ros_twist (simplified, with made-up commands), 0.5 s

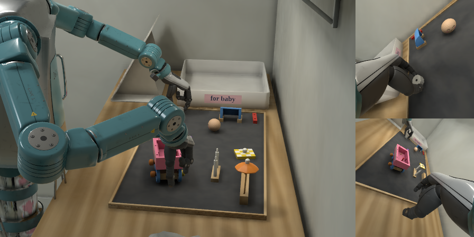R 434 -279 131, 0 0 -100, 57 82 0, 39, tips 15 9 124, 15 84 126, 6 44 74. L 535 439 34, 0 0 -100, -100 -9 0, 14, tips 15 -27 124, 15 -69 125, 6 -44 65. Base. Camera 251 -1559 791, 13 92 -37, 99 -13 1

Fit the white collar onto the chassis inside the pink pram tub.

right_twist: {linear: {x: 0.000, y: 0.000, z: 0.000}, angular: {x: 0.00, y: 0.00, z: 0.00}}
right_gripper: {position: 0.040}
right_thumb: {thumb_x: 0.000, thumb_y: 0.000, thumb_z: 0.000}
right_index: {index_x: 0.000, index_y: 0.000, index_z: 0.000}
right_middle: {middle_x: 0.000, middle_y: 0.000, middle_z: 0.000}
left_twist: {linear: {x: -0.025, y: -0.133, z: 0.084}, angular: {x: 0.00, y: -0.01, z: -0.23}}
left_gripper: {position: 0.001}
left_thumb: {thumb_x: 0.000, thumb_y: 0.000, thumb_z: 0.000}
left_index: {index_x: 0.000, index_y: 0.000, index_z: 0.000}
left_middle: {middle_x: 0.000, middle_y: -0.002, middle_z: -0.006}
cmd_vel: {linear: {x: 0.000, y: 0.000}, angular: {z: 0.000}}
